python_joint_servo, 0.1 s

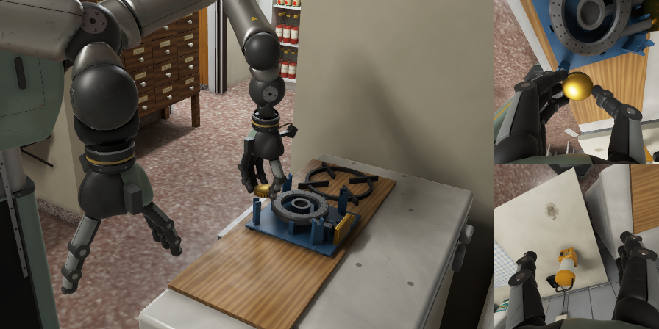R joints 122 0 -118 78 -69 37 77, 563 18 1118, 0 0 -100, 0 100 0, 126, tips 0 -75 145, 23 74 147, 0 74 147, -23 74 147. L joints -13 111 -4 120 -65 9 -60, 377 472 992, 0 0 -100, 100 -8 0, 44, tips 0 33 145, 23 -22 146, 0 -29 147, -23 -18 145. Torso joints 788. Base. Camera 1086 -236 1542, -66 61 -44, 67 74 2
right.servo_j([2.134, 0.003, -2.067, 1.369, -1.204, 0.647, 1.345])
right.gripper.move(0.126)
right.move_thumb(0.000, -0.075, 0.145)
right.move_index(0.023, 0.074, 0.147)
right.move_middle(0.000, 0.074, 0.147)
right.move_ring(-0.023, 0.074, 0.147)
left.servo_j([-0.230, 1.943, -0.061, 2.101, -1.127, 0.157, -1.052])
left.gripper.move(0.044)
left.move_thumb(0.000, 0.033, 0.145)
left.move_index(0.023, -0.022, 0.146)
left.move_middle(0.000, -0.029, 0.147)
left.move_ring(-0.023, -0.018, 0.145)
torso.move(0.788)
base.move(0.000, 0.000, 0.000)

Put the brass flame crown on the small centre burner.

right.servo_j([2.134, 0.006, -2.066, 1.372, -1.204, 0.645, 1.345])
left.servo_j([-0.196, 1.941, -0.139, 1.937, -1.121, 0.208, -1.224])
left.gripper.move(0.029)
left.move_thumb(0.000, 0.019, 0.142)
left.move_index(0.023, -0.014, 0.144)
left.move_middle(0.000, -0.014, 0.143)
left.move_ring(-0.023, -0.017, 0.145)
